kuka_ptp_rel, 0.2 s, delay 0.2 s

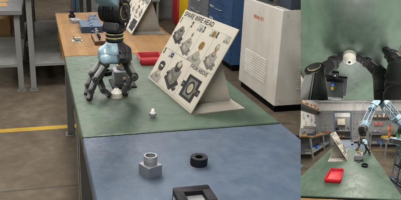R joints 32 38 34 119 -39 34 -134, 623 -41 903, 0 0 -100, -96 28 0, 33, tips 0 -34 175, 30 95 176, 0 23 178, -30 94 176. Torso joints 534. Camera -142 -1503 1436, 50 80 -32, 85 -52 1

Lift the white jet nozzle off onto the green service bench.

GRIP(37.1)
SET_thumb({thumb_x 0.0, thumb_y -1.1, thumb_z -0.1})
SET_middle({middle_x 0.0, middle_y 1.1, middle_z -0.3})
